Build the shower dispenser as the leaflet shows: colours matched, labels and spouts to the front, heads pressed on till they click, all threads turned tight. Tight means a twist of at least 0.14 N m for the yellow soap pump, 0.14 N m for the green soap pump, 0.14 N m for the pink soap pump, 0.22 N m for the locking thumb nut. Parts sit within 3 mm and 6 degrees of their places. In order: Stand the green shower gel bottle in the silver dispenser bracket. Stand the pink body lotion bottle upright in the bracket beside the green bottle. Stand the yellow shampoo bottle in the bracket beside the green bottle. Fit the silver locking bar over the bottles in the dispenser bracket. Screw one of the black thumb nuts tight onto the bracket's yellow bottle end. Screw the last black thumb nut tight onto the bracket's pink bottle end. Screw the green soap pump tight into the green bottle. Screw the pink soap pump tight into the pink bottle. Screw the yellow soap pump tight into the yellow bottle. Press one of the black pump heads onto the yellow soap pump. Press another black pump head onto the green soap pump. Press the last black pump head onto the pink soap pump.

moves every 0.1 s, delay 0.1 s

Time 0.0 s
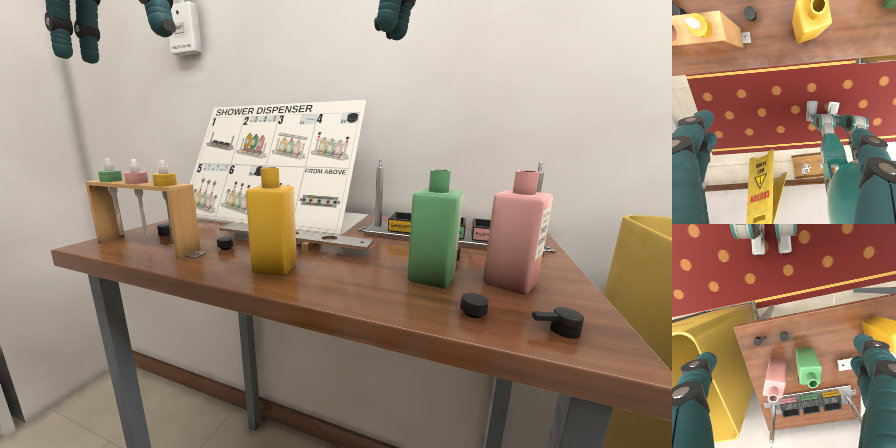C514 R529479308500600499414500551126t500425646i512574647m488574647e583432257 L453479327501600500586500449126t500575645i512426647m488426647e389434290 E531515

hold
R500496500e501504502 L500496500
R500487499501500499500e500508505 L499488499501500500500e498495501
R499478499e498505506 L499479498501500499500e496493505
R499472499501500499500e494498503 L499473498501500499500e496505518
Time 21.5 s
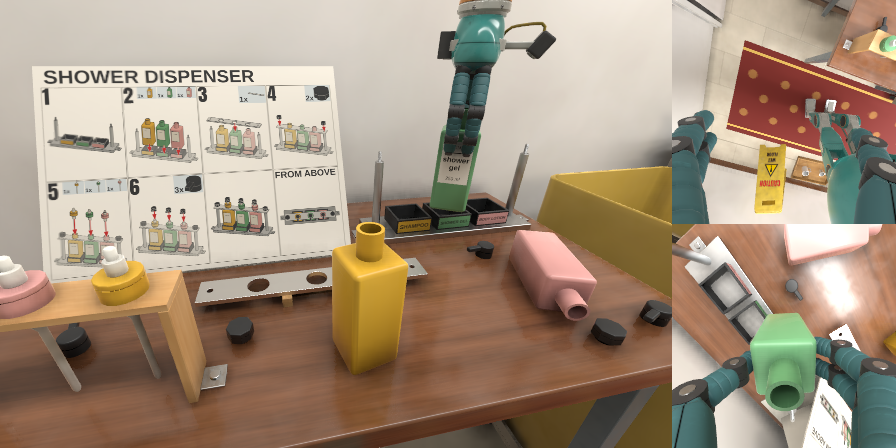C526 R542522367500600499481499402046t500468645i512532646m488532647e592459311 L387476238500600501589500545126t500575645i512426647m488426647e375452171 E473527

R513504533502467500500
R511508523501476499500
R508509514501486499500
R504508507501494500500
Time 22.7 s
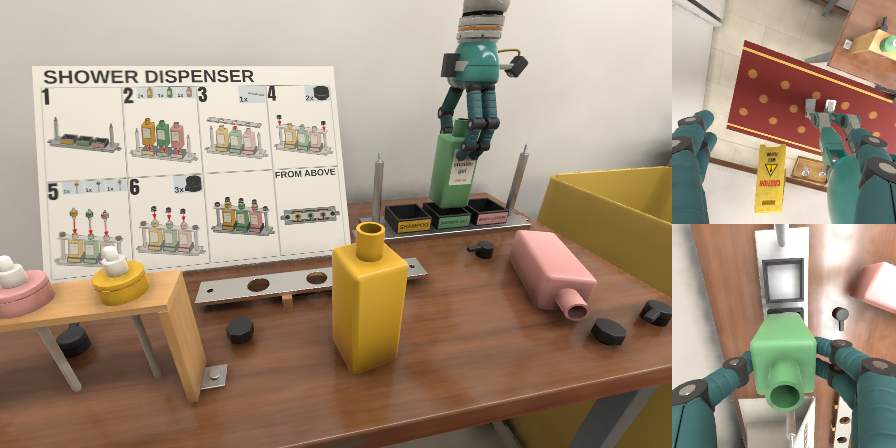C526 R547529377500600500520500402046t500468645i512532646m488532647e587464314 L387476238500600501589500545126t500575645i512426647m488426647e375452171 E473527

R500506498
R500507499500500500500
R500509500
R499511501
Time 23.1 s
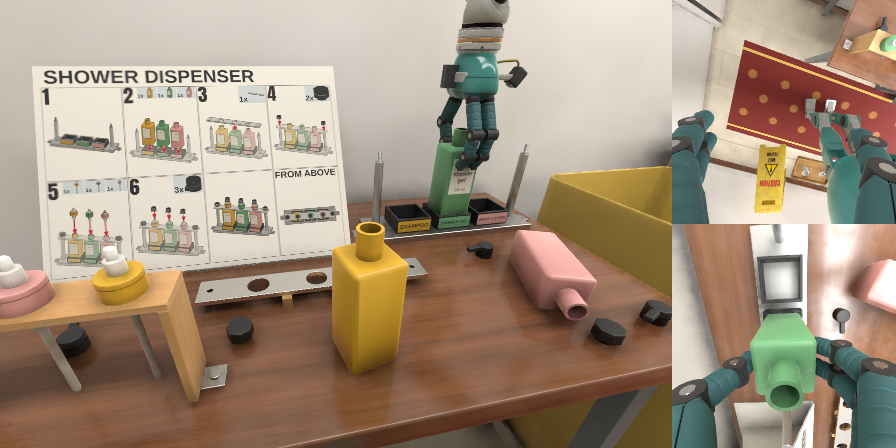C526 R547532377500600500520500402046t500468645i512532646m488532647e588465314 L387476238500600501589500545126t500575645i512426647m488426647e375451171 E473527

R499511500
R500508500
R500506500
R500503500
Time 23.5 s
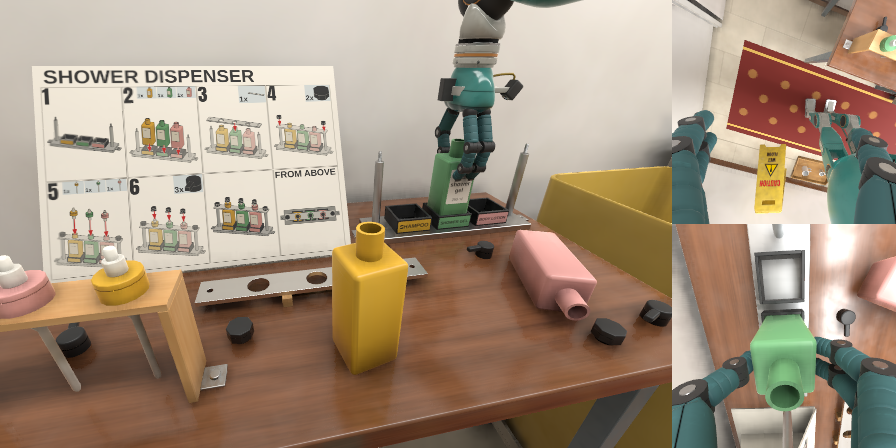C526 R547536377500600500520500402046t500468645i512532646m488532647e587467314 L387476238500600501589500545126t500575645i512426647m488426647e375451171 E473527

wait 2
R500501500t500512497i500491498m500491498
Rt500501500i500499500m500499500
Rt500498500i500501500m500501500
Rt500498500i500503500m500503500
Rt500497500i500504500m500504500
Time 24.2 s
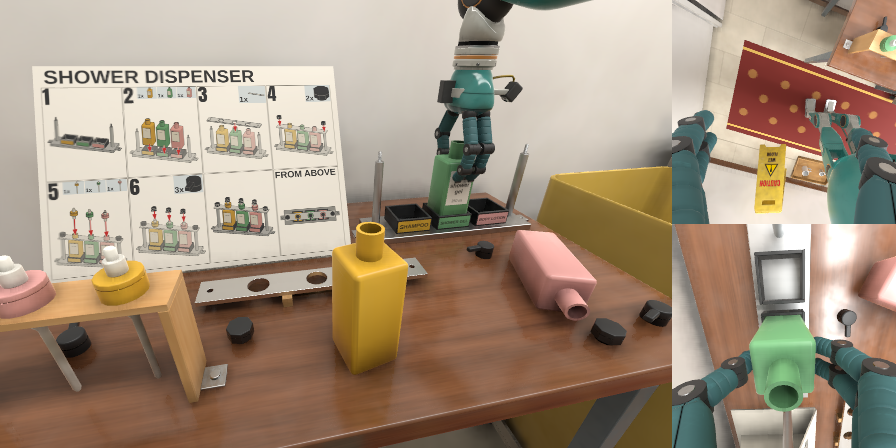C526 R547536377500600500520500402050t500466645i512533647m488533647e587467314 L387476238500600501589499545126t500575645i512426647m488426647e375452171 E473527

Rt500493500i500507500m500507500
hold
hold
hold
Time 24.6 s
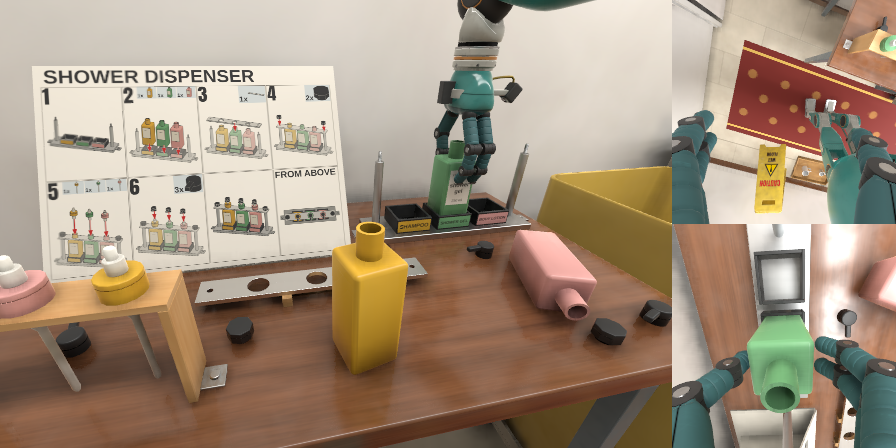C526 R547536377500600500520500402062t500460645i512539647m488539647e587467314 L387476238500600501589500545126t500575645i512426647m488426647e375451171 E473527

hold
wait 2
R500489500t500492500i500508500m500508500
R500478500
R500465500m500507500
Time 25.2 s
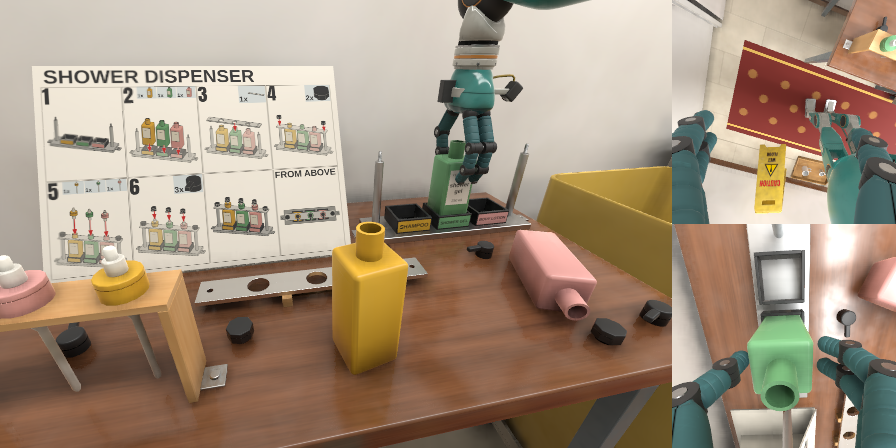C526 R547533377500600500520500402071t500455645i512543647m488543647e588465314 L387476238500600501589500545126t500575645i512426647m488426647e375451171 E473527

R501457499e500479499
R500447499e499474499
R501445499500501500500e498476499
R506456496499506501500e503482497
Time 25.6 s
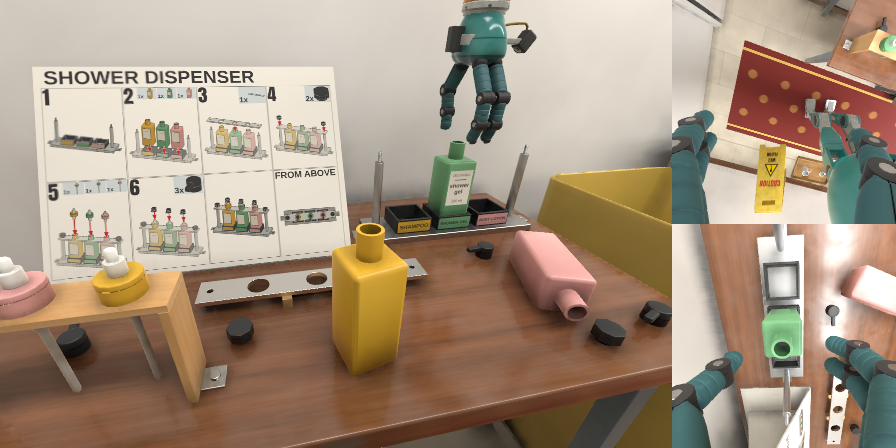C527 R550520373500600501520501402079t500451645i512547647m488548647e590463309 L388483235500600501589500545126t500575645i512426647m488426647e376459169 E473527

R512469493499513504500
R521496485500525509500
R528517477501537512500
R530528471502543514500
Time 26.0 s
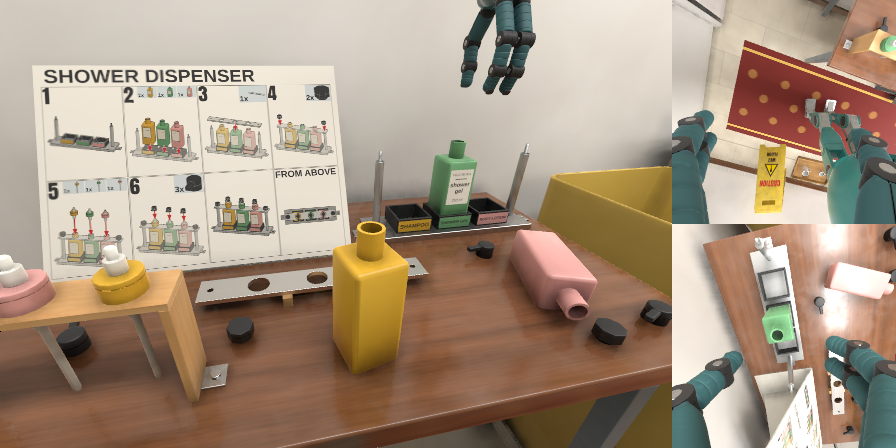C526 R554505372492600502492501400079t500451645i512547647m488548647e602453305 L386476238500600501589499545126t500575645i512426647m488426647e375451171 E473527

R527531467504544514500
R521532464506543512500
R517533462508542511500
R511529466508537509500
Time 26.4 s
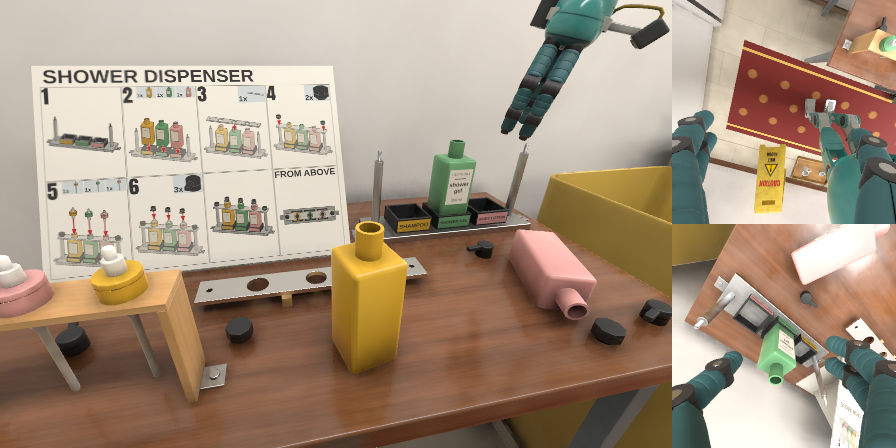C526 R564518358480596520433502426079t500451645i512547647m488548647e622447285 L386476238500600501589499545126t500575645i512426647m488426647e375451171 E473527

R507524470507531507500
R505522473507528506500
R503521474507527504500
R500520475507525503500
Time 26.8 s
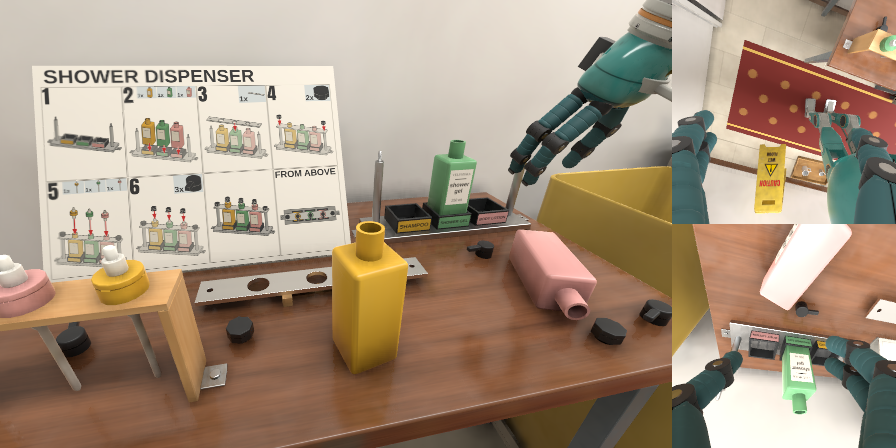C526 R568529346486590540407501465079t500451645i512547647m488548647e626442277 L386476238500600501589499545126t500575645i512426647m488426647e375451171 E473527

R499519476507525502500
R498519477508526501500
R496518478508527501500
R495514482507521501500
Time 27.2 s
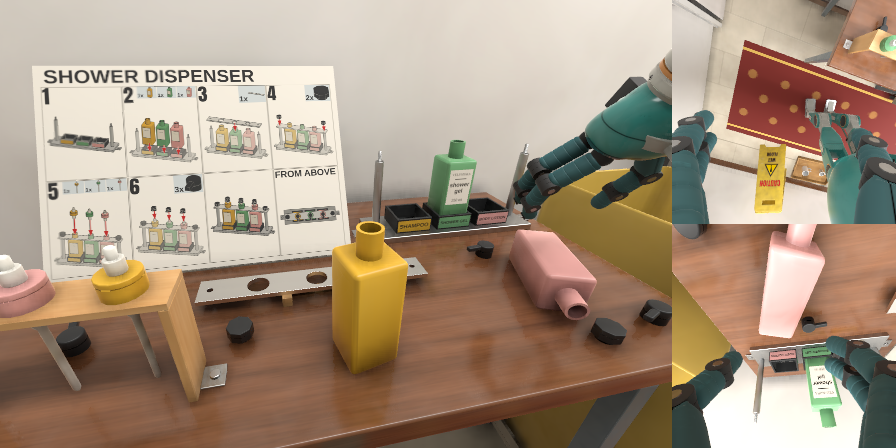C526 R567537335502585553400501502079t500451645i512547647m488548647e625448282 L387476238500600501589500545126t500575645i512426647m488426647e375451171 E473527

R496509487505513500500
R498505492502507500500
hold
hold
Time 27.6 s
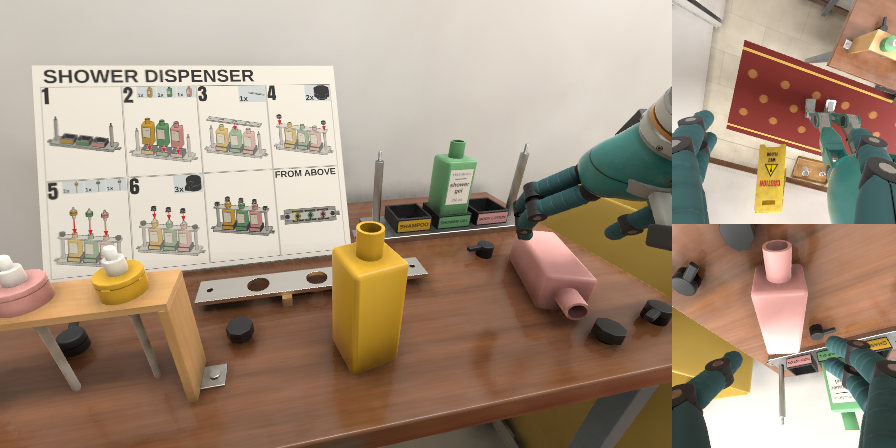C526 R566540330511582556402500519079t500451645i512547647m488548647e623454286 L387476238500600501589500545126t500575645i512426647m488426647e375451171 E473527

hold
R500507499
R501512497e497505506
R501514498
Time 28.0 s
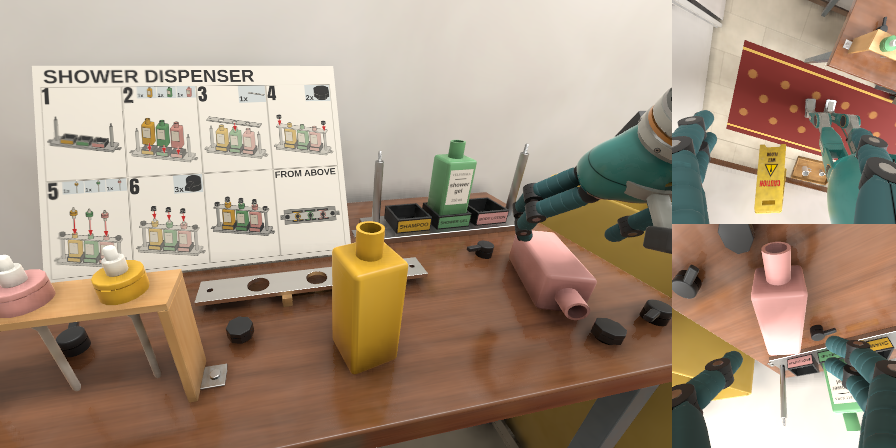C526 R566542330511582556402500519079t500451645i512547647m488548647e623455287 L386476238500600501589499545126t500575645i512426647m488426647e375451171 E473527

R500515500
R500519500
R500524500
R500522500
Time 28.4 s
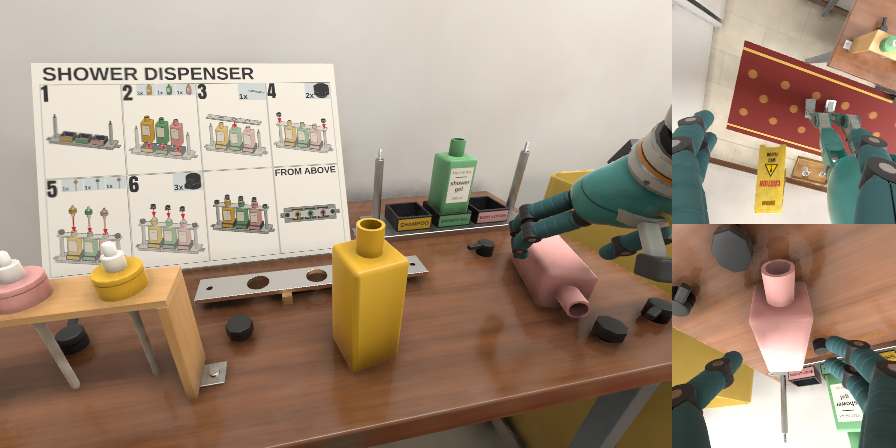C526 R566549329511582556402500519079t500451645i512547647m488548647e621460290 L387475238500600501589500545126t500575645i512426647m488426647e375451171 E473527

R500516500
R500510500
R500508500
hold
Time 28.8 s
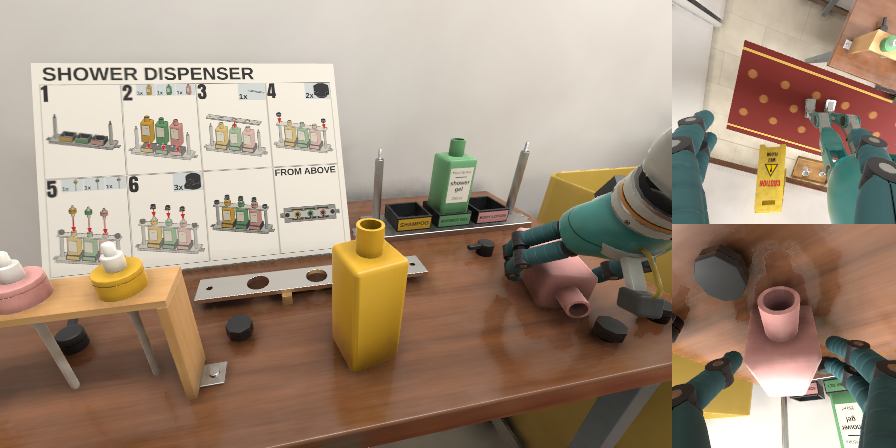C526 R566555329511582556402500519079t500451645i512547647m488548647e621464291 L387475238500600501589500545126t500575645i512426647m488426647e375451171 E473527

hold
hold
Rt500506500i500495500m500495500
hold
Ri500495500m500495500
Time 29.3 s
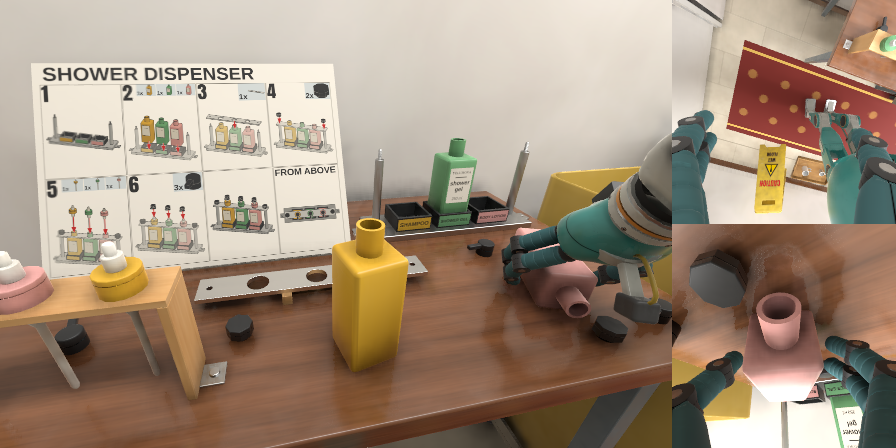C526 R566556329511582556402500519072t500455645i512544646m488545647e621464291 L387475238500600501589500545126t500575645i512426647m488426647e375451171 E473527

Rt500504500i500495500m500495500
Rt500504500i500495500m500495500
Rt500504500i500495500m500495500
Rt500505500i500495500m500495500
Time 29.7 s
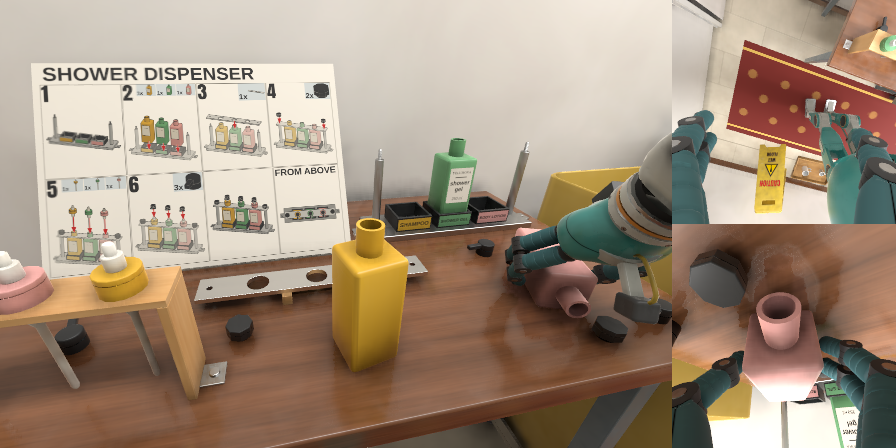C526 R566556329511582556402500519063t500459645i512539647m488539647e621464291 L387475238500600501589500545126t500575645i512426647m488426647e375451171 E473527

Rt500505500i500495500m500495500
Rt500505500i500495500m500495500
Rt500505500i500495500m500495500
Rt500505500i500495500m500495500
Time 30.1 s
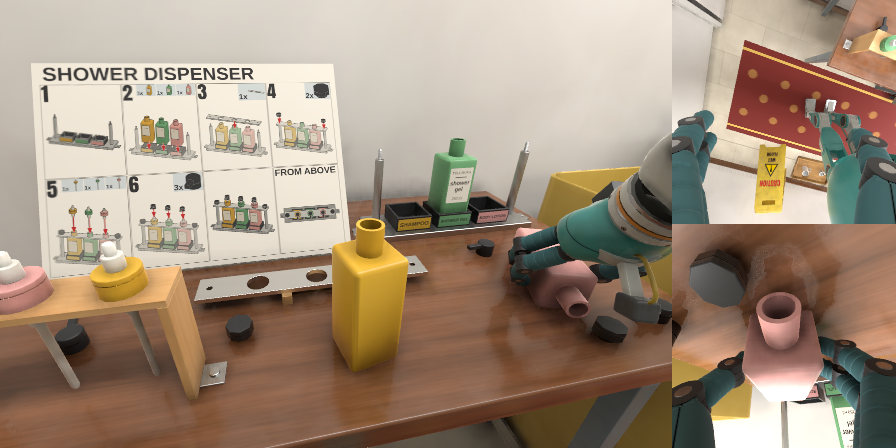C526 R566556329511582556402500519052t500465645i512534647m488534647e621464291 L387475238500600501589500545126t500575645i512426647m488426647e375451171 E473527

Rt500505500i500495500m500495500
Rt500504499i500497499m500497499
Rt500515497i500489498m500489498
Rt500525492i500482495m500482495
Rt500528490i500479494m500479494
R500495500t500528490i500478494m500477494
R500485500t500527491
